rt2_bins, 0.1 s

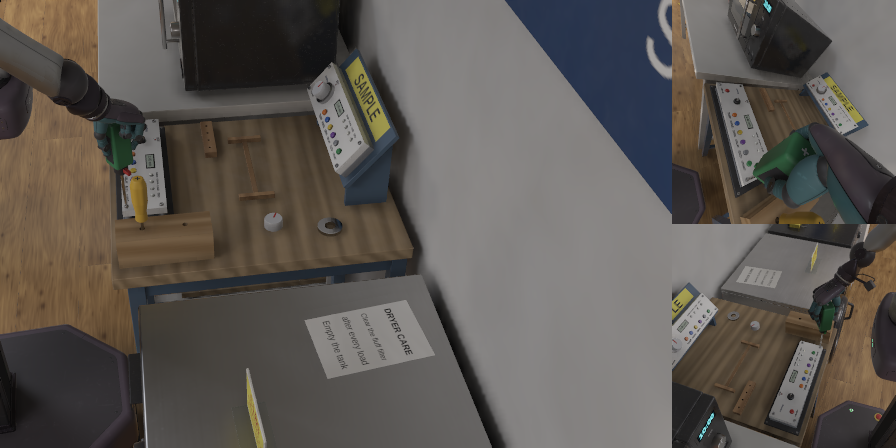R 307 -75 205, -2 3 -100, 80 60 0, 35, tips 24 22 124, 23 73 126, 5 71 125, -10 43 56, -22 42 51. Base. Camera 297 -1507 1209, 24 72 -65, 96 -27 5

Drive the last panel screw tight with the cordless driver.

0 128 128 128 128 128 128 202 128 128 128 128 128 128 128 128 128 128 128 128 128 128 128 128 128 128
